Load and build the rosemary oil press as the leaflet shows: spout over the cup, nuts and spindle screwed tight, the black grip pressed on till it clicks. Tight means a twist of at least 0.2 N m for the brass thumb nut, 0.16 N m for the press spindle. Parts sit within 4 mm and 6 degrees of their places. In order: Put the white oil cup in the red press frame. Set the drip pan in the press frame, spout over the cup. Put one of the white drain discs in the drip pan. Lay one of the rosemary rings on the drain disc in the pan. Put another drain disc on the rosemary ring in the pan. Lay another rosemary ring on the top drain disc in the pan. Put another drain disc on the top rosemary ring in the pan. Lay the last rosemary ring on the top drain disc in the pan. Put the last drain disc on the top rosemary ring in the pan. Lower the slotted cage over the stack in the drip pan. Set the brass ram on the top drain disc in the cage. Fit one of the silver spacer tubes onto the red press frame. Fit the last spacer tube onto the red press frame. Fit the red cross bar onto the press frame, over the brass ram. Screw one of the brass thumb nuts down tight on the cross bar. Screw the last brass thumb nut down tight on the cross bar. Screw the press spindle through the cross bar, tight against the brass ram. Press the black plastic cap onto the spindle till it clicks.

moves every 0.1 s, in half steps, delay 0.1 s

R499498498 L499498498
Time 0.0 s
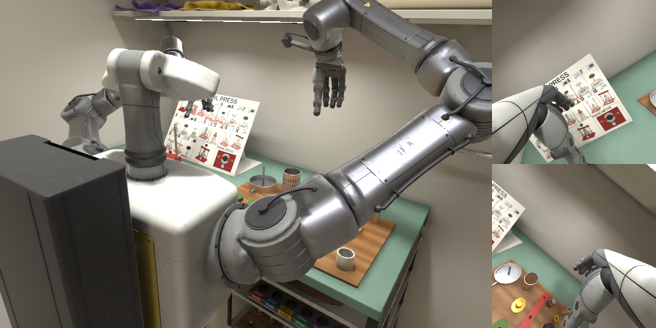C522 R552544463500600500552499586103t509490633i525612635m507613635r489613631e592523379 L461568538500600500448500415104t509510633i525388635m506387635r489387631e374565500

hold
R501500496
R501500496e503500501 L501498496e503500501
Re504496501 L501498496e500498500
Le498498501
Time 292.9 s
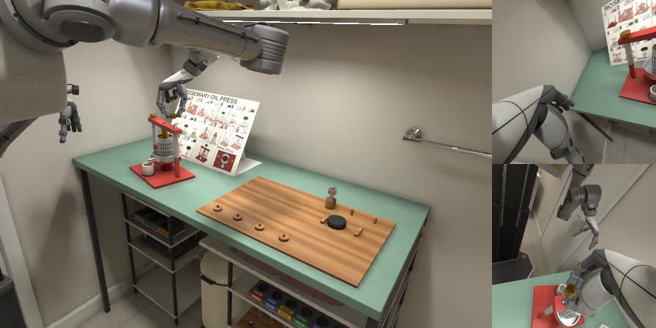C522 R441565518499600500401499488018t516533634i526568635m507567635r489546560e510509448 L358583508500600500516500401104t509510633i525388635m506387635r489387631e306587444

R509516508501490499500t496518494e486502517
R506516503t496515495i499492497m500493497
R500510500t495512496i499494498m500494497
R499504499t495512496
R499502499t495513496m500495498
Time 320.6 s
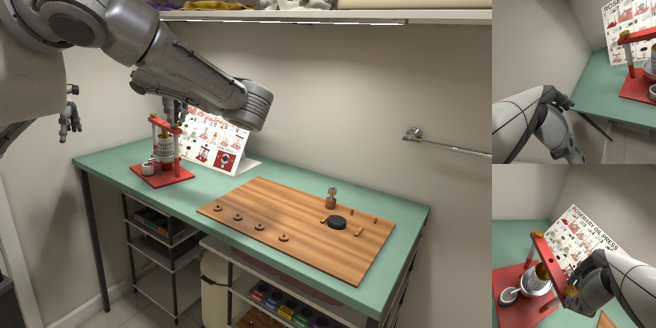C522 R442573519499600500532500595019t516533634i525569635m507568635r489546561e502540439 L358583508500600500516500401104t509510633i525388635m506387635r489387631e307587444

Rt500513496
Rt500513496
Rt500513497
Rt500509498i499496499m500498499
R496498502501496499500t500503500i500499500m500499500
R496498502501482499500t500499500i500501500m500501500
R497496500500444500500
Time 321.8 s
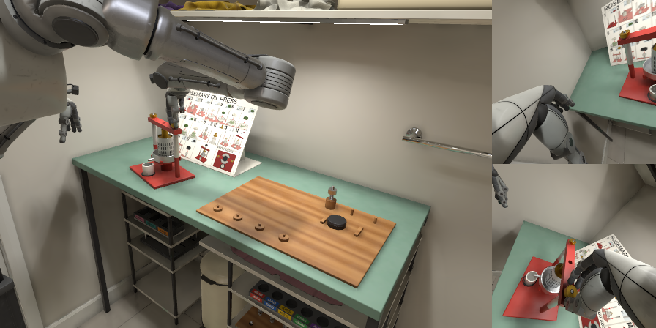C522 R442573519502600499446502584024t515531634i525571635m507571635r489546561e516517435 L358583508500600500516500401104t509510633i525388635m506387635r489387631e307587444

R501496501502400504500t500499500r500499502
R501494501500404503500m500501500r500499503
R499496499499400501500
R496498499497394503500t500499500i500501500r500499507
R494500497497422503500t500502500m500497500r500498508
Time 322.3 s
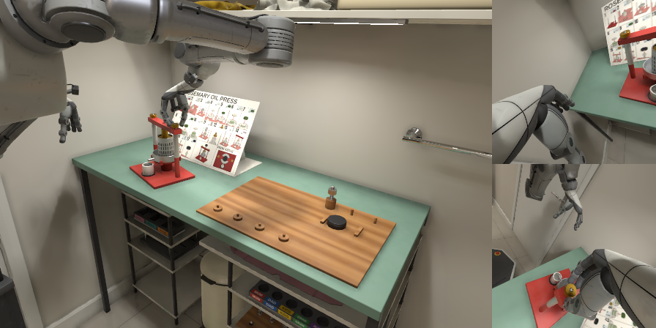C522 R442573519501600501400501507025t515530633i526572635m507571635r489545564e510506450 L358583508500600500516500401104t509510633i525388635m506387635r489387631e306587444

R494500497499472501500t500503500r500499507
R498498496499530499500
R501500496497578497500t499500500i500499500m500501500
R503500494499600499500t500506499i500496499m500498499r500500498
R500500494501602501500t501514496i499492498m500493497r500500497
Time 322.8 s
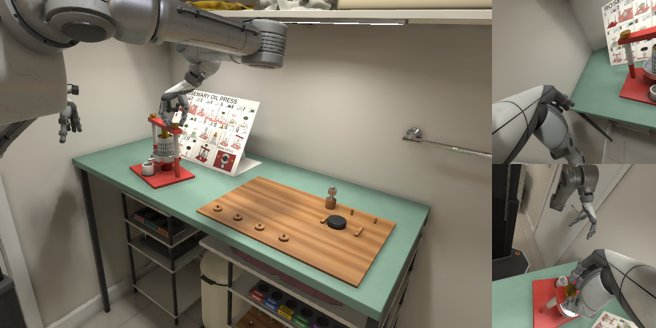C522 R442574520501600499402502520023t515531634i526572635m507569635r489544571e514505445 L358583508500600500516500401104t509510633i525388635m506387635r489387631e306587444

R496500496501598501500t502521493i499489497m500489496r500500497e521564437
R494498497501600501500t501518494r500500497
R494498497503606500500t501519494r500500497e485616458
R494498497504610498500t501519494r500500497
R493498499504614498500t501519494i498492498r500500497
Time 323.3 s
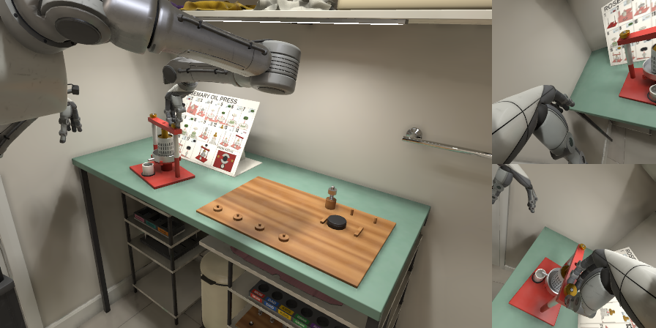C522 R442574519500600498449502586017t516534633i526569634m507567634r489544567e515521434 L358583508500600500516500401104t509510633i525388635m506387635r489387631e306587444

R494498500501614499500t501518494r500501497
R494498500501594499500t501511497i499495499m500495498r500500499e438560543
Rt500502500i500499500m500499500r500500501
R496496502501494499500t500500499i500501500m500501500r500499502
R497494500501440499500t500500499
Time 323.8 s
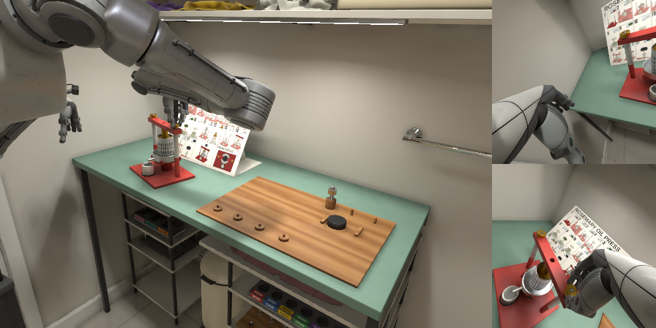C522 R442574519499600500528500596019t516532634i526568635m507568635r489544564e503539438 L358583508500600500516500401104t509510633i525388635m506387635r489387631e307587444

R499494499500404500500i500502500m500501500r500500501
R501492499500390500500t500501500
R501492499501390501500i501500500e551396493
R501494499500392503500t500501500i500499500e534388516
R503496500499394504500m500500499e515388536
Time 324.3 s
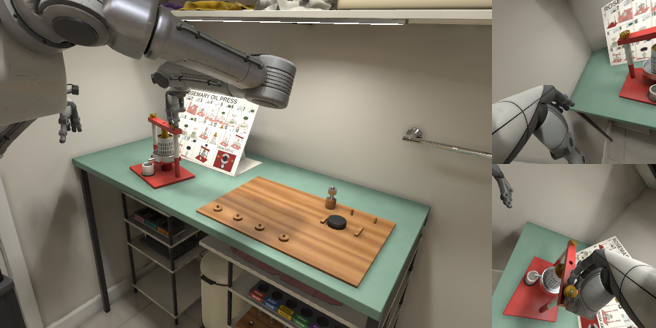C522 R442573519502600500444501583022t515531634i527570635m507570635r489544566e516516435 L358583508500600500516500401104t509510633i525388635m506387635r489387631e307587444

R501496501500400503500t500502500
R500494500500402503500t500501500
R499496499499398501500
R496498499497398503500t500499501i499500500m500502501r500500506
R494500497497432503500t500505499i499497499m500499500r500500505
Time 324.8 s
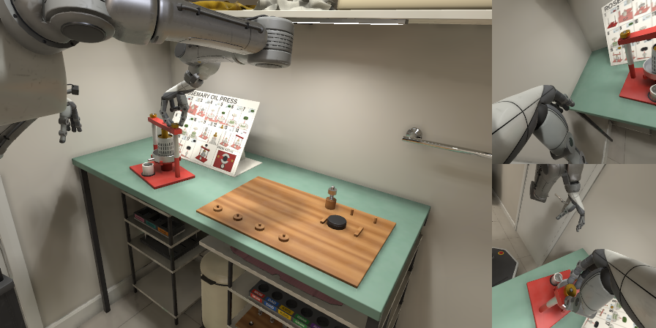C522 R442573520501600501400501504022t516532634i526571635m507570634r489544566e509506450 L358583508500600500516500401104t509510633i525388635m506387635r489387631e307587444

R497500497499482501500t501514496i498493498m500495498r500500501
R498500496499540499500t502522493i498489497m500490497r500500497e519490477
R501500496499584499500t501514496i499493499m500495499
R500498494499602499500t501515495i499492498r500500497
R497500494500600500500t501516495i499491497m499495498r500500497e534522438
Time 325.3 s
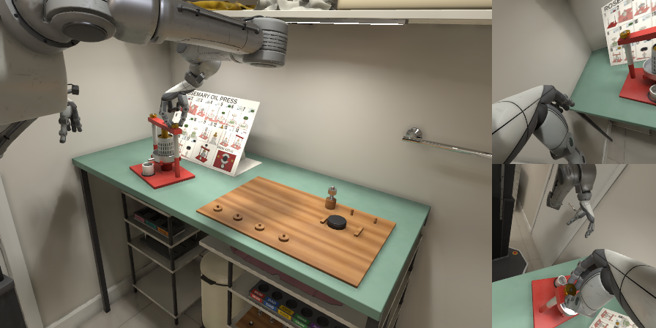C522 R442574520501600499403501524017t516535633i526570635m507568634r489543567e514504444 L358583508500600500516500401104t509510633i525388635m506387635r489387631e306587444

R494502495501598501500t501517495i499490497r500500497e518578437
R494500495501602501500t501517495m500494498r500501497e500608445
R496500496503608500500t501517495m500495499r500501497
R494500497503610500500t501515495m500496499r500501497
R493500499503612500500t501514496i498492498r500501498
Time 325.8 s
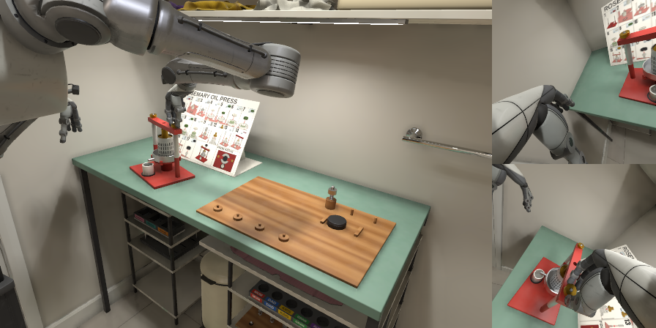C522 R443574519500600499463501593017t516534634i526569635m506567634r489544562e513527433 L358582508500600500516500401104t509510633i525388635m506387635r489387631e306587444

R492500500501612499500t500512496i498493498
R494500500501588496500t500512497m500497499r499502499
R494500500501546496500t500511497i499494499m500498499
Rt500511497
Rt500511497i500495499m500499500
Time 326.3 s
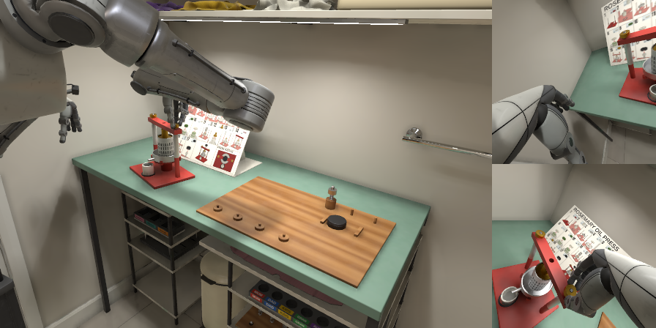C522 R442574519499600500532500595018t516533634i525568635m506567634r489547560e502540439 L358583508500600500516500401104t509510633i525388635m506387635r489387631e306587444

Rt500510498i500496499
R499498499500500500500t500510498
Rt500510498
Rt500510497
Rt500509497
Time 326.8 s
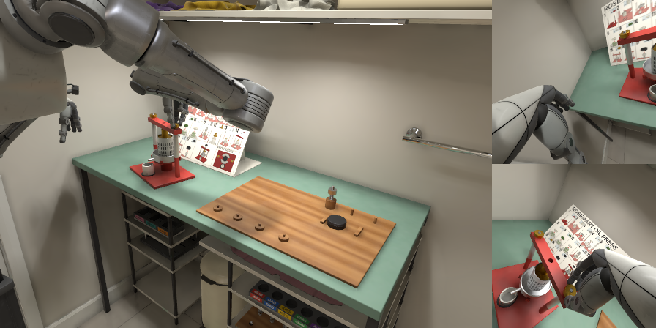C522 R442573519500600500532500595018t516533634i526569635m506567634r488547560e502540439 L358583508500600500516500401104t509510633i525388635m506387635r489387631e306587444

R497500500500498500500t500506498i499497499m500499499
R496500502500496500500t500501500i500499500m500499500
R496498502500476500500t500500501i500501500m500501500
R497496500500436500500t500499500
R499496499500404500500i500502500m500502500
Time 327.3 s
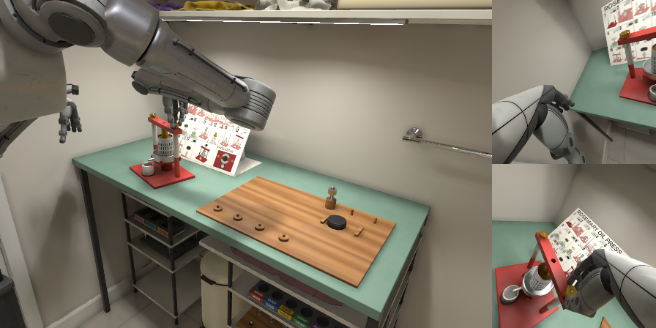C522 R442573519500600500510500599021t515531635i526569635m506568635r488547560e506536436 L357583508500600500516500401104t509510633i525388635m506387635r489387631e306587444

R501494496500392500500t500500499i500502500
R503492497500390503500t500498500i500502500m500503500
R501494499499392504500m500502500
R501496501500394503500i500501500e515382542
R501496501500400503500r500499502
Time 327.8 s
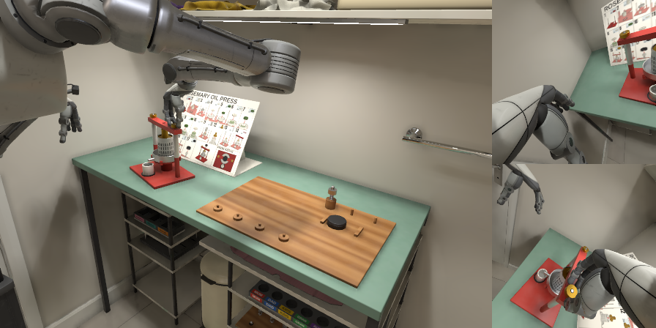C522 R442574519502600499422502563026t515529634i526572635m506571635r488547560e516511438 L358583508500600500516500401104t509510633i525388635m506387635r489387631e306587444

R500494503500404503500
R497496500497398503500r500498505
R494498497497396503500t500503500i500499500m501500501r501497510
R494498497497432503500t501504500i500499500m501497501
R497500497499482501500t501507499i500497500m500498500r500499505
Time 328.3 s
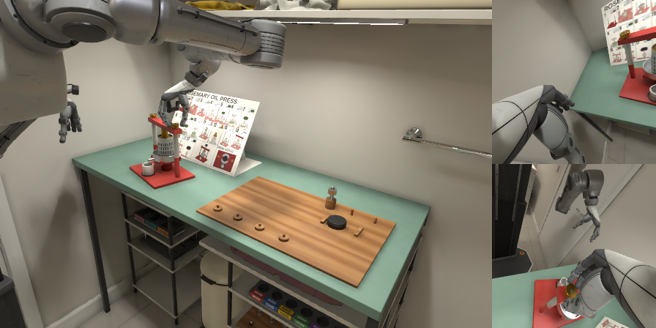C522 R442574520500600500401500485024t515531635i526572635m507571636r489543570e508507452 L358583508500600500516500401104t509510633i525388635m506387635r489387631e307587444

R498500496499540499500t501514496i499493498m500494497r500501498
R501500496499586499500t502519494i499490497m499492496r500500497e540484449
R501500496500602500500t501517495m500494498r500500497
R498498493501600501500t501516495r500500497e534518438
R494500495501598501500t501515495i498490497r500500497e517582436
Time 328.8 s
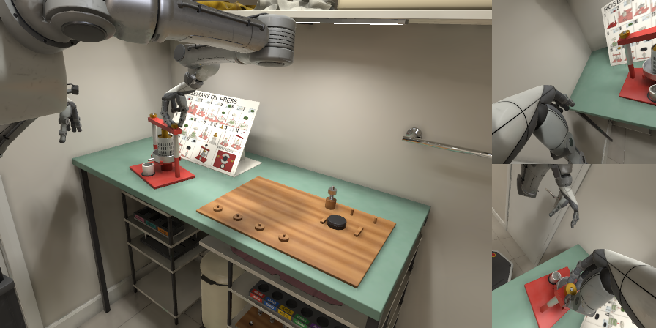C522 R442574519501600499413501549017t516535634i527570635m507568634r489543567e516506441 L358582508500600500516500401104t509510633i525388635m506387635r489387631e306587444

R493500496501602501500t501514495r500500497e498610446
R494498497503608500500t501513496i498493498m500496499r500501497e481610465
R494500497503610500500t500512497m500497499r500501497
R493500499501612499500t500512497r500501497
R494500500501612499500t500512497
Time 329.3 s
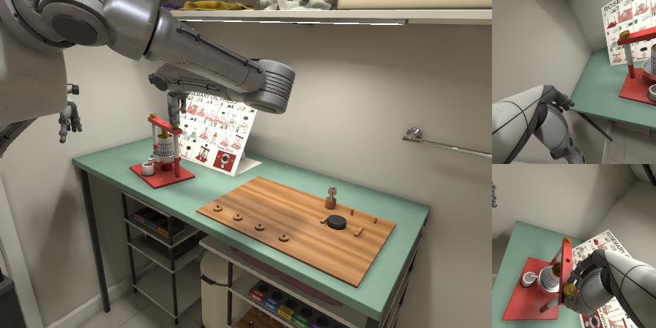C522 R442574519499600499482501598018t516534634i526570635m507567634r489544563e513528433 L358582508500600500516500401104t509510633i525388635m506387635r489387631e306587444

R494498500503586497500t500506498i499497499m500499499
Rt500501500i500501500m500501500r500500502
R496496502500482497500t500500499r500500502
R497494500499430499500i500501500m500501500e550446476
R500494497500400500500t500500499i500502500m500501500
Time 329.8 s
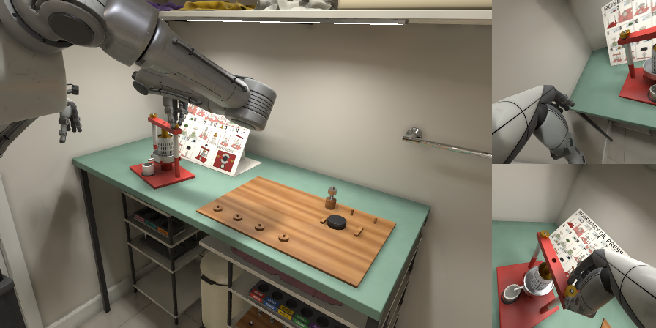C522 R442574519500600500516500599022t515531634i526570635m507569634r489545563e503539437 L358583508500600500516500401104t509510633i525388635m506387635r489387631e306587444

R503492497501390501500m500501500
R503494497500390503500i500501500
R501494499500392503500i500499500
R501496501500396503500e510388545
R501496501500400503500
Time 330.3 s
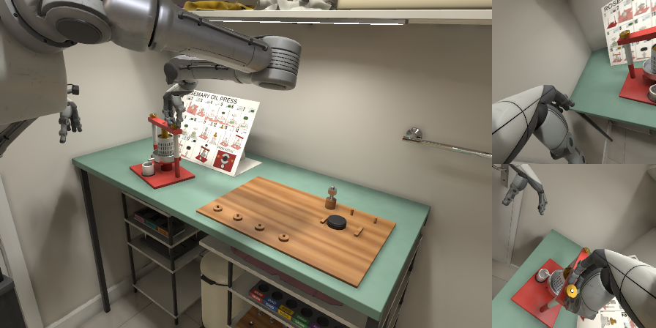C522 R442574519501600500420501560023t515531633i526571635m507570635r489545564e516509438 L358583508500600500516500401104t509510633i525388635m506387635r489387631e306587444

R499494501500402503500
R496496499499396501500
R497498497497402503500t500499501i500501500m500500501r500499508
R496500496497442503500t500498501m500501501
R497500497497494500500t500505499i499498499m500498499r500499505
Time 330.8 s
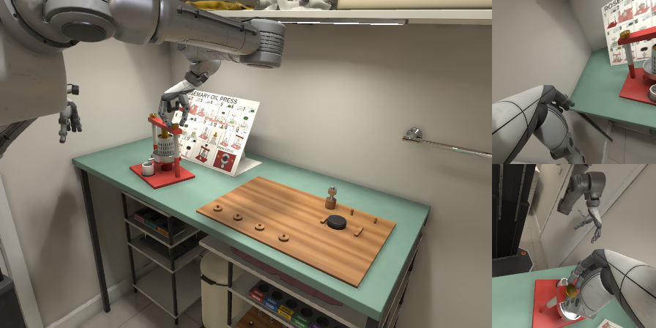C522 R442574519499600500401499484024t515530634i526572635m507571635r489543570e508506452 L358583508500600500516500401104t509510633i525388635m506387635r489387631e306587444

R500500497499550499500t501515496i499492498m500493497r500501498
R501500496499590499500t502522493i499488497m500490496r500500497
R500498494500600500500t502520493r500500497
R497498494501596501500t501519494r500500497e531522441
R494500495501596501500t501518494i498490497m499492497r500500497e515576440
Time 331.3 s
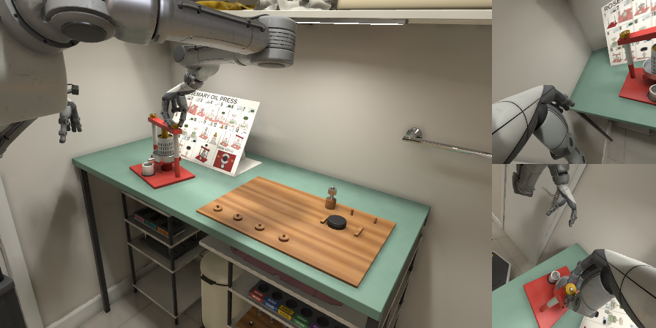C522 R443574520501600499414501551017t516535633i526569635m507568634r489544567e516506440 L358583508500600500516500401104t509510633i525388635m506387635r489387631e306587444

R493500493501602501500t501518494r500500497e497608448
R493498496503606500500t501519494r500501497e478612468
R491500497501610499500t501518494m500493498r500501497
R493500499501612499500t501518494i499491498r500501497
R493498499503612497500t501517494m501494498r500501498
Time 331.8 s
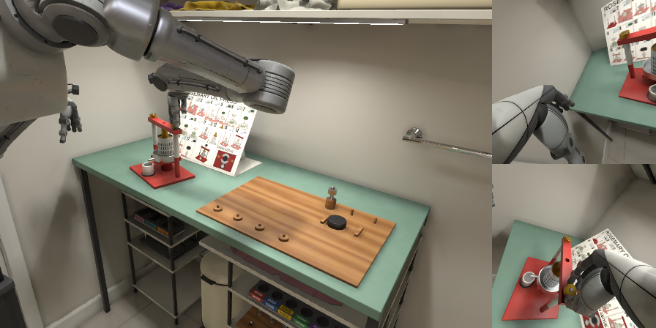C522 R443574519499600499495501600017t516534633i525569634m506567634r489545562e509533434 L358582508500600500516500401104t509510633i525388635m506387635r489387631e306587444

R494498500503584497500t501517495i499492498
R493498502501540499500t501516495m500495498r500502499
R494498500500510497500t501515495i499494498m500496498
Rt501514496i499495499m500497499
R499498499500500500500t501512497
